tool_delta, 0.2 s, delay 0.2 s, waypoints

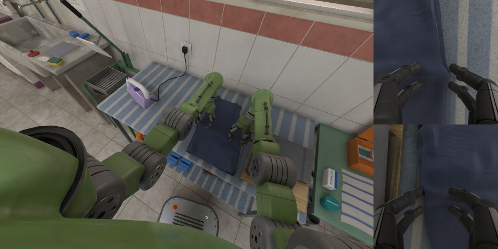R 275 674 352, -17 96 -24, -92 -6 39, 44, tips 19 -30 147, 18 30 147, -18 30 147, -18 -31 147. L 90 674 463, -12 96 -27, -86 3 51, 45, tips 18 31 146, 18 -31 146, -18 -31 146, -18 31 146. Base. Camera 1545, 0 83 55, 100 0 0

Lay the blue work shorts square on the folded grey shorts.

R469497510499498495499t500500500m500500500r500499500 L466510510501499500499t500500500i500500500m500500500r500501500 B500500500
